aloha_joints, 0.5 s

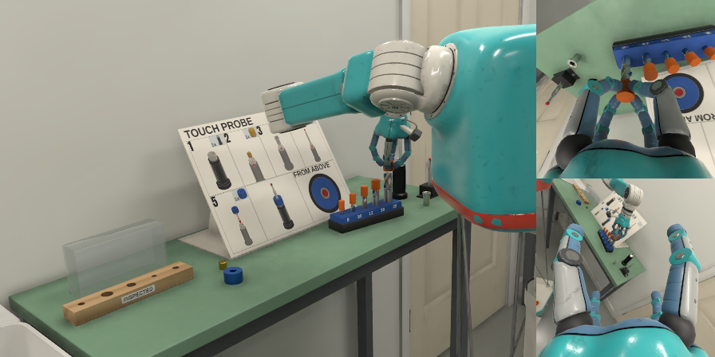R joints 16 37 20 117 -65 86 -122, 378 -257 309, 16 97 -17, 97 -19 -14, 126, tips 0 -73 123, 72 0 123, 0 72 123, -72 0 123. L joints 62 47 -56 111 65 -97 45, 460 193 135, 22 5 -97, -89 43 -18, 19, tips 0 15 122, 15 0 122, 0 -18 123, -17 0 123. Torso joints 515. Base. Camera -952 546 493, 97 -4 -26, -6 -100 -6
[1.077, 0.824, -0.981, 1.943, 1.127, -1.695, 0.779, 0.15, 0.000, 0.015, 0.122, 0.015, 0.000, 0.122, 0.000, -0.018, 0.123, -0.017, 0.000, 0.123, 0.277, 0.652, 0.343, 2.036, -1.136, 1.494, -2.135, 1.00, 0.000, -0.073, 0.123, 0.072, 0.000, 0.123, 0.000, 0.072, 0.123, -0.072, 0.000, 0.123, 0.515, 0.000, 0.000, 0.000]

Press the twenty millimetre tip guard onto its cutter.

[1.056, 0.826, -0.992, 1.944, 1.091, -1.667, 0.778, 0.03, 0.000, -0.002, 0.112, -0.008, -0.002, 0.108, 0.000, 0.011, 0.106, 0.011, -0.002, 0.106, 0.277, 0.652, 0.343, 2.036, -1.136, 1.495, -2.135, 1.00, 0.000, -0.073, 0.123, 0.072, 0.000, 0.123, 0.000, 0.072, 0.123, -0.072, 0.000, 0.123, 0.515, 0.000, 0.000, 0.000]
